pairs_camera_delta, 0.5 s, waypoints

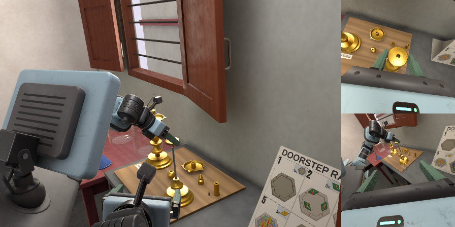R -47 165 616, 11 -7 99, 99 6 -11, 110. L 3 95 1083, 63 53 56, 52 24 -82, 53. Base. Camera 718, -9 -94 -34

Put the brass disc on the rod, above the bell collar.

R: position x=+0 y=+0 z=+0 | L: position x=+7 y=+83 z=+30 rotation rx=-0.1 ry=+0.6 rz=-0.3 grip=-13
